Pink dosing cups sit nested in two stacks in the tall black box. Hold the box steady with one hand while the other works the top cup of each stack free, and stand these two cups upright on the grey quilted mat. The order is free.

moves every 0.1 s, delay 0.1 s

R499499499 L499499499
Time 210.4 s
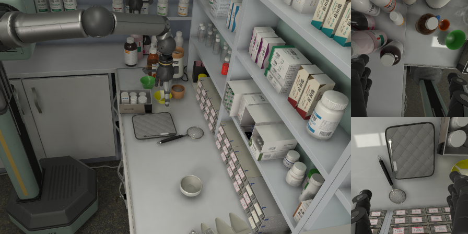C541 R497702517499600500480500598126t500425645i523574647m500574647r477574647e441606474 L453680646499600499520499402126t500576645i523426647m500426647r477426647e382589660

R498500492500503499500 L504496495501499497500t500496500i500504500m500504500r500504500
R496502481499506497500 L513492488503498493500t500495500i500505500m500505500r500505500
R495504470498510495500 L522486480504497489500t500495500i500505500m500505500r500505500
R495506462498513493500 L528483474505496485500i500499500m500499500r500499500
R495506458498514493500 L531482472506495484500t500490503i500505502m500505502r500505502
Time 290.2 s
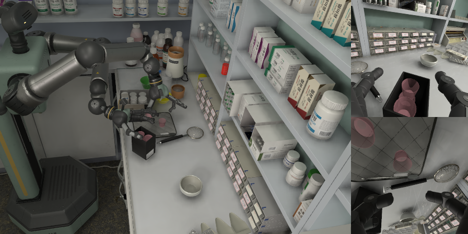C541 R499731513529589464592485537048t500466629i523603629m500532631r477601630e427644490 L479720475591516461462495408097t500558647i523408637m500443648r477408638e417686582

Lt500511497r500509504
Lt500505499
hold
R500498500 Lt500499500i500503500m500502500r500503501
R508494496500501498500 L498501500500499502500t500494500i500506500m500505500r500506501
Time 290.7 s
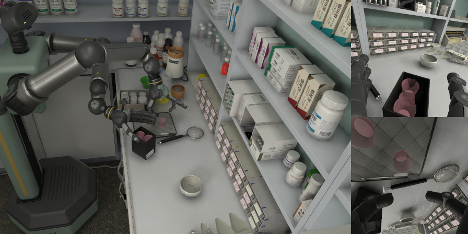C541 R499731513529589464592485537048t500466629i523603629m500532631r477601630e427644490 L479720475591516461462495408126t500576645i523425647m500427647r477425646e417685582

R517490490500503496500 L497504500500498505500t500491500i500509500m500508500r500509500
R524487481501504495500 L496507500500498507500t500489500i500510500m500510500r500511500
R527484472501504495500 L497507500501498508500t500491499i500510499m500510499r500510499
R522485463500504496500e501501487 L497506500501497507500t500492499i500510499m500511499r500510499
R516487456500503497500e499498480 L497507500500497507500t500494500i500510500m500511500r500510500
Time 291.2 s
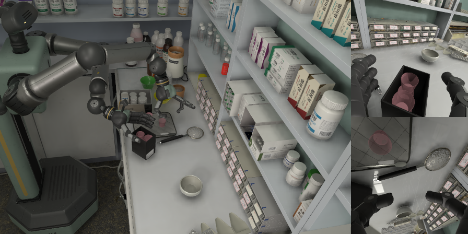C541 R509726505532588464592479532048t500466629i523603629m500532631r477601630e428645488 L478723475590525464465491407108t500564646i523438647m500439647r477439647e418693581

R510488451500501497500e497496472 L497508500500498506500t500494500i500510500m500505500r500510500
R506489450500500498500e498500466 L497510501500498505500t500494500i500506500m500506500r500506500
R502491450e500504464 L497510501500499503500t500492499i500505500m500505500r500505500
R501492449e497502466 L499510501t500498500i500501500m500501500r500501500
R499493451e495503467 L499509501t500498500i500504500m500503500r500505500
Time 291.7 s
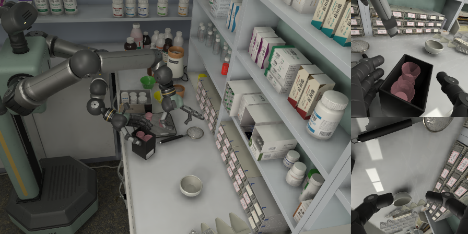C541 R516720478534587463592476529048t500466629i523603629m500532631r477601630e427644471 L477729475588534468470488405088t500555645i523450647m500450646r477450646e417700579

R498494454e496508468 L499506501t500501500i500501500m500501500r500501500
R498494459 L499503501t500497500
R498495465 Lt500496500i500501500m500502500r500501500
R497495473 L498498502500500501500t500489500i500504500m500506500r500504500
R498496480 Lt500497500i500499500m500501500r500499500
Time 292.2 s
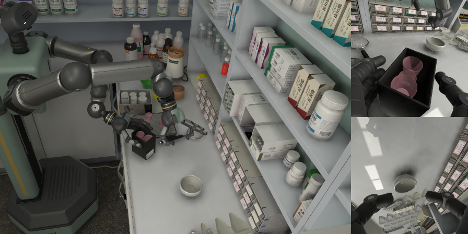C541 R516718454534587464592476530048t500466629i523603629m500532631r477601630e423645454 L477732475588534468470488405083t500553645i523452647m500452646r477453646e417701579

R499497490 L499499501i500499500m500499500
hold
R498499501 Li500499500
Lt500499500i500502500m500502500r500502500
R498499500500501500500 Lt500495500i500505500m500506500r500506500
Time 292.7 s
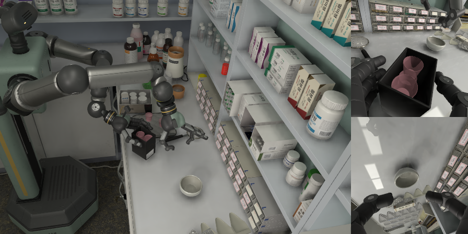C541 R516717448534587464592476530048t500466629i523603629m500532631r477601630e422646451 L477732475588535468470488405079t500549645i523453647m500453646r477452646e417701579

Lt500492500i500509500m500510500r500509500
Lt500489500i500511500m500511500r500511500
Lt500491500i500512500m500512500r500512500
Lt500500499i500499500m500499500r500502500
Lt500493499i500500499m500501500r500505500
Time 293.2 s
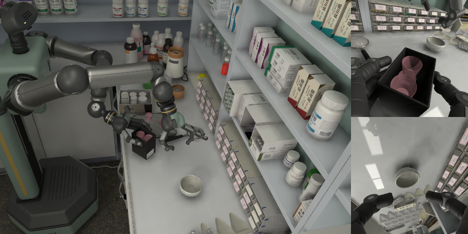C541 R516717448534587463593476529048t500466629i523603629m500532631r477601630e422646451 L477732475588535468470488405063t500544646i523464647m500463647r477459647e417701579

R499498501 Lt500485498i500502499m500503499r500507499
Lt500484498i500505499m500506499r500509499
Lt500481497i500508499m500511498r500514498
Li500507499m500512498r500516498
hold
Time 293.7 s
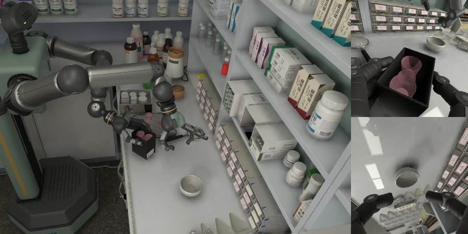C541 R516717448534587463593476529048t500466629i523603629m500532631r477601630e422646452 L477732475588535468470488405061t500542645i523467646m500463646r477459647e417701579

Li500505500
Lt500482497m500511499
hold
hold
R498498501
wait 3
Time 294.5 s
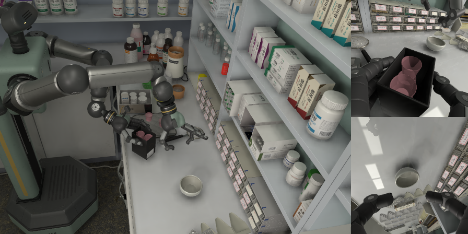C541 R516717448534587463593476529048t500466629i523603629m500532631r477601630e422646452 L477732475588535468470488405060t500542645i523468646m500464646r477459646e417701579

L498497501
L498495501
L499490505500499500500
L498486510500498499500
L497481515500497499500
L497479520500496500500
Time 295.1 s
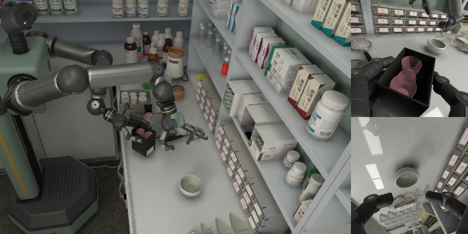C541 R516717448534587463593476529048t500466629i523603629m500532631r477601630e422645452 L477729477588535469471489405060t500542645i523468646m500464646r477460646e417701580

L500478525500495500500
L502478529500494499500
L505477535501493499500
L509477542501492499500
L512480545501491499500
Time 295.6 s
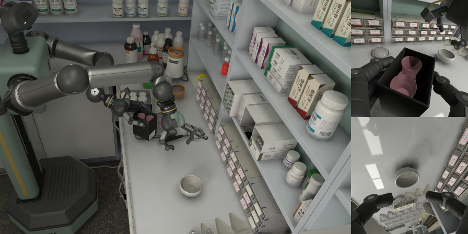C541 R516717448534587463593476529048t500466629i523603629m500532631r477601630e422645452 L478717491591535478480489403060t500542645i523468646m500464646r477460646e417708585

L515482547501491499500e497519512
L516483547500491499500e496519514
L517485547500490500500e497517513
L518486547501490500500e498510513
L518487547500490499500
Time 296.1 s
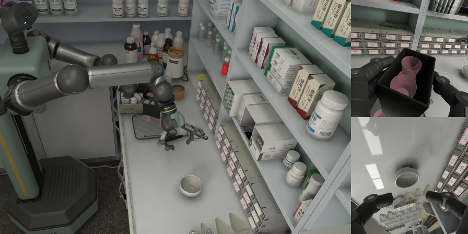C541 R516717448534587463593476529048t500466629i523603629m500532631r477601630e422645452 L487708517594534494497490401060t500542645i523468646m500464646r477460646e415719592

L518487547500491499500
L519488548500491500500
L520489548500490500500
L519490547500490499500
L519490548500490499500
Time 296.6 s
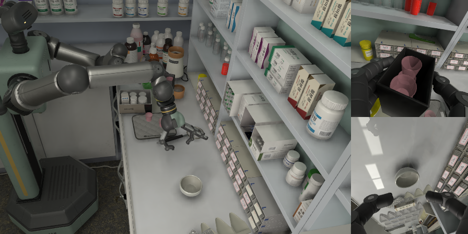C541 R516717448534587463593476529048t500466629i523603629m500532631r477601630e422645451 L498702544593534510514491401060t500542645i523468646m500464646r477460646e415720600

L520491548500490500500
L520492547500490500500
L519494547500490499500
L519496546501491499500
L518499545501491500500
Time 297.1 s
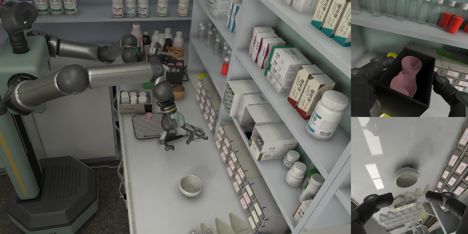C541 R516717448534587463593476529048t500466629i523603629m500532631r477601630e422645451 L510698570590533528533491406060t500542645i523468646m500464646r477460646e416711614

L516502542501491500500
L515505538501491500500
L513507534502492500500
L511510530502493501500
L511512526501493501500
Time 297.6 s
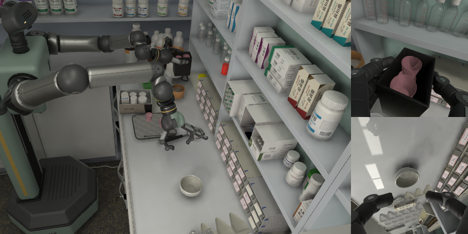C541 R516717448534587463593476529048t500466629i523603629m500532631r477601630e422645451 L519701592584532544548494412060t500542645i523468646m500464646r477460646e414701624

L510512522501494501500
L509512518501495501500
L509512517500495500500
L510513514500496500500
L513514514500496501500
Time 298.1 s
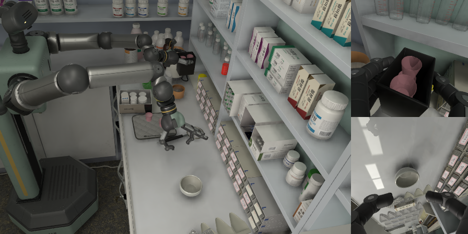C541 R516717448534587463593476529048t500466629i523603629m500532631r477601630e422645451 L526708605578533554558496419060t500542645i523468646m500464646r477460646e414697625

L516513514500497501500
L517513513499497500500i500506499
L517513513499498499500
L517512512499499499500
L516511512499500499500
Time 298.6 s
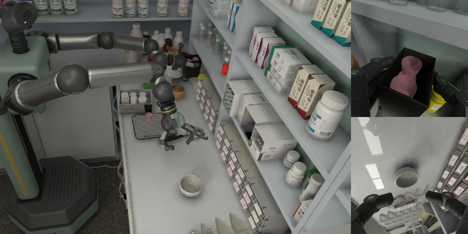C541 R516717448534587463593476529048t500466629i523603629m500532631r477601630e422645451 L535716612574534558563496422060t500542645i523468646m500464646r477460646e416694620

L515512512498501499500
L514513514498502499500
L512514516499502499500
L510514515499503499500
L508513515499503499500
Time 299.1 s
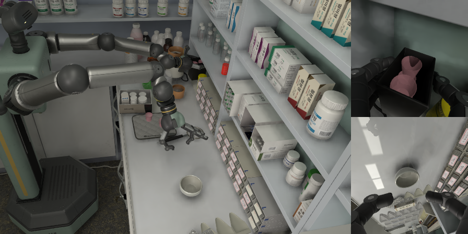C541 R516717448534587463593476529048t500466629i523603629m500532631r477601630e422645451 L545724620575534556562493422060t500542645i523468646m500464646r477460646e417694616

L506511514499503499500
L504509511e501503493
L503507509500502499500e502502493
L501505507500502499500e501502496
L499504505
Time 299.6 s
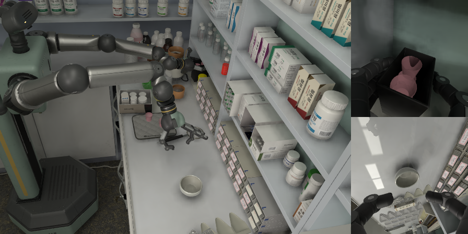C541 R516717448534587463593476529048t500466629i523603629m500532631r477601630e422645451 L549730626578533552558491419060t500542645i523468646m500464646r477460646e417696615

L498502502
L498502500
L498501500
hold
hold
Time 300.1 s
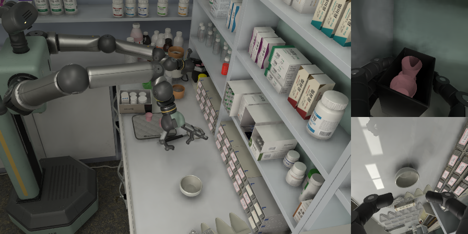C541 R516717448534587463593476529048t500466629i523603629m500532631r477601630e422645451 L550732627579533552557491418060t500542645i523468646m500464646r477460646e417697615

hold
hold
hold
L496498501
hold
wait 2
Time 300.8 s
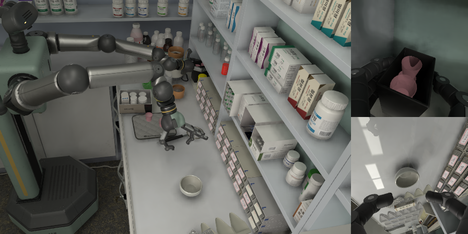C541 R516717448534587463593476529048t500466629i523603629m500532631r477601630e422645451 L549732627579533552557491418060t500542645i523468646m500464646r477460646e417697616

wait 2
L498500500
hold
L497500501
L497500501
hold
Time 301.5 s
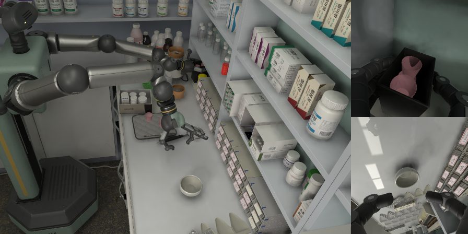C541 R516717448534587463593476529048t500466629i523603629m500532631r477601630e422645451 L549732627579533552557491418060t500542645i523468646m500464646r477460646e417697616

L498500501
L498499501
hold
hold
hold
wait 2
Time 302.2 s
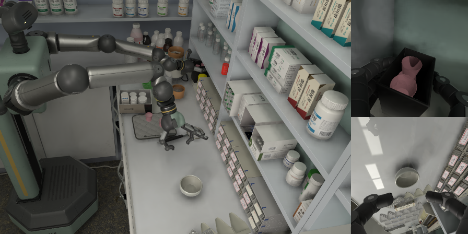C541 R516717448534587463593476529048t500466629i523603629m500532631r477601630e422645451 L549733627579533552557491418061t500542645i523468646m500464646r477460646e417697616

Lt500490499i500503499m500506499r500508499
Lt500499500i500501500m500501500r500501500
Lt500501500i500499500m500499500r500499500
hold
Lt500500499i500499500m500499500r500499500
Lt500501500i500498500m500499500r500499500
Lt500504500i500495500m500495500r500495500
Lt500508500i500488500m500490500r500492500
Lt500510500i500484500m500487500r500490500
Li500486500
Lt500504500m500494500r500496500
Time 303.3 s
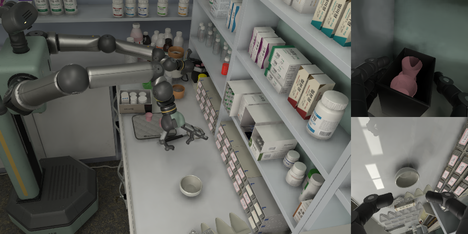C541 R516717448534587463593476529048t500466629i523603629m500532631r477601630e422645451 L549733627579533552557491418079t500550645i523457646m500454647r477451646e417697616

Lt500501500i500496500r500499500
hold
hold
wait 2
L496494500500498500500t500502500i500498500m500498500r500498500
L495489500501495499500t500501500i500499500m500499500r500499500
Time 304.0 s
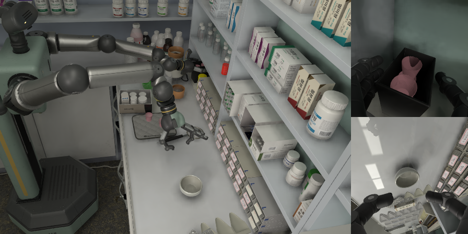C541 R516717448534587463593476529048t500466629i523603629m500532631r477601630e422645451 L549732627579533552558491419088t500554645i523448646m500448647r477448646e417697616

L494486499502494499500t500504500i500496500m500496500r500496500
L494487498502493500500t500507500i500493500m500493500r500494500
L494487497502492501500t500508500i500492500m500492500r500493500
L493488495502492502500
L490488491502494502500
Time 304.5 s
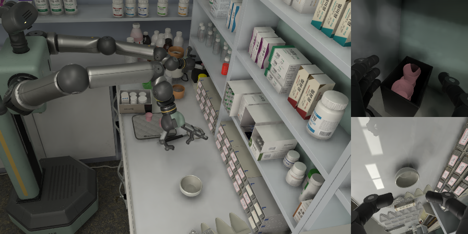C541 R516717448534587463593476529048t500466629i523603629m500532631r477601630e422645451 L547726626571531563567494426102t500560645i523441647m500441647r477441647e419695606

L487488488502495502500
L486488487501496502500
L486490485500498502500
L485491484500500501500
L485491485500502501500
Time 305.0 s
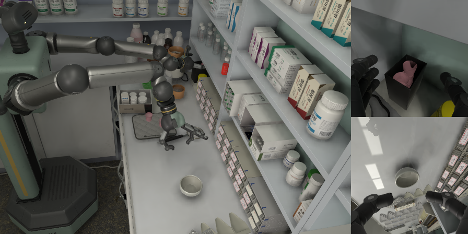C541 R516717448534587463593476529048t500466629i523603629m500532631r477601630e422645451 L542720618566533568572498431105t500562645i523439646m500439647r477440647e419691598

L484491485499503501500
L483492484498503501500
L482493483499503501500
L482493483499504501500
L480492481498506500500
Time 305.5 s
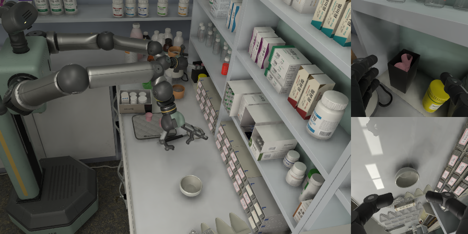C541 R516717448534587463593476529048t500466629i523603629m500532631r477601630e422645451 L534716608569534564568499427105t500562645i523439646m500439647r477440647e418689608

L477490479498506501500
L474489476499507501500
L473489474498508501500
L475491477498507501500e500515504
L480492483499505501500e499518499
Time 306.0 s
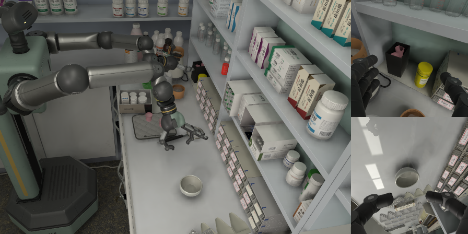C541 R516717448534587463593476529048t500466629i523603629m500532631r477601630e422645451 L522711595577537552557497418105t500562645i523439646m500439647r477440647e417691616

L489496491e501512496
hold
hold
hold
hold
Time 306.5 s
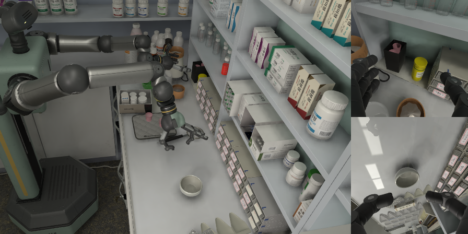C541 R516717448534587463593476529048t500466629i523603629m500532631r477601630e422645451 L518709591578538550555497416105t500562645i523439646m500439647r477440647e417697615

hold
hold
hold
hold
hold
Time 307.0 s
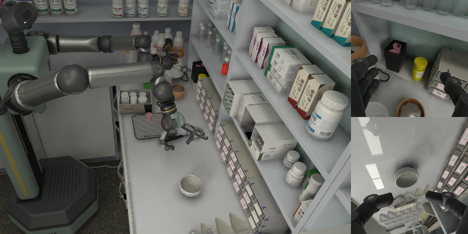C541 R516717448534587463593476529048t500466629i523603629m500532631r477601630e422645451 L518709591578538550555497416105t500562645i523439646m500439647r477440647e417697615

done
